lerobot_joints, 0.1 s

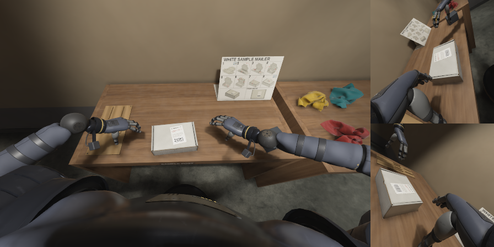R joints 67 61 -109 114 144 7 -79, 459 -122 155, 24 34 -91, 53 74 42, 96, tips 15 -12 123, 21 105 124, 4 107 125, -13 106 121, -28 104 102. L joints -38 66 18 126 77 -49 -26, 354 327 172, 0 0 -100, -70 71 0, 96, tips 15 12 123, 21 -104 125, 4 -106 125, -13 -106 122, -27 -101 104. Torso joints 823. Base. Head 8 57. Camera 119 10 721, 53 8 -84, 14 -99 0
{"right_j1.pos": 67.3, "right_j2.pos": 60.7, "right_j3.pos": -109.0, "right_j4.pos": 113.7, "right_j5.pos": 144.4, "right_j6.pos": 7.1, "right_j7.pos": -79.1, "right_grip.pos": 100, "right_thumb_x.pos": 14.9, "right_thumb_y.pos": -12.4, "right_thumb_z.pos": 122.9, "right_index_x.pos": 21.1, "right_index_y.pos": 105.5, "right_index_z.pos": 124.3, "right_middle_x.pos": 3.7, "right_middle_y.pos": 106.6, "right_middle_z.pos": 125.5, "right_ring_x.pos": -12.6, "right_ring_y.pos": 106.3, "right_ring_z.pos": 121.2, "right_little_x.pos": -28.1, "right_little_y.pos": 103.9, "right_little_z.pos": 102.3, "left_j1.pos": -38.0, "left_j2.pos": 66.4, "left_j3.pos": 17.7, "left_j4.pos": 125.7, "left_j5.pos": 76.7, "left_j6.pos": -49.2, "left_j7.pos": -25.7, "left_grip.pos": 100, "left_thumb_x.pos": 15.0, "left_thumb_y.pos": 12.1, "left_thumb_z.pos": 122.9, "left_index_x.pos": 20.9, "left_index_y.pos": -104.2, "left_index_z.pos": 124.7, "left_middle_x.pos": 3.7, "left_middle_y.pos": -106.4, "left_middle_z.pos": 125.3, "left_ring_x.pos": -12.8, "left_ring_y.pos": -106.5, "left_ring_z.pos": 121.9, "left_little_x.pos": -27.4, "left_little_y.pos": -101.5, "left_little_z.pos": 103.8, "t1.pos": 823.0, "forward.pos": 0.0, "left.pos": 0.0, "turn_left.pos": 0.0, "pan.pos": 8.1, "tilt.pos": 57.3}

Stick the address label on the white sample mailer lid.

{"done": true}
